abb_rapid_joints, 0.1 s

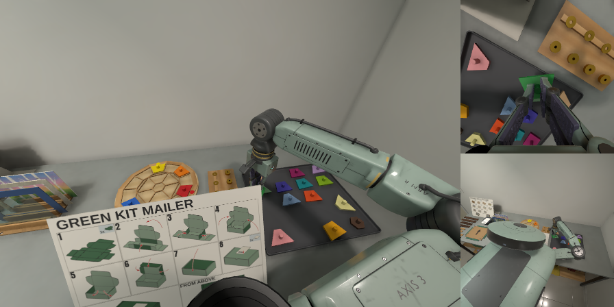R joints 68 103 -79 122 106 -93 98, 621 -41 896, 0 -1 -100, 69 73 -1, 10. Torso joints 614. Base. Camera 240 11 1353, 76 10 -64, 12 -99 0
MoveAbsJ [68.5,102.7,-79.3,121.8,106.2,-92.6,98.2], vmax, fine, tool0;
g_MoveTo 10.4;
Set_torso [613.8];
Set_base [0.0,0.0,0.0];

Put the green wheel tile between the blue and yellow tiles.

MoveAbsJ [62.2,105.1,-80.4,121.8,107.7,-90.0,114.2], vmax, fine, tool0;
g_MoveTo 0.0;
Set_base [-0.1,0.1,0.0];
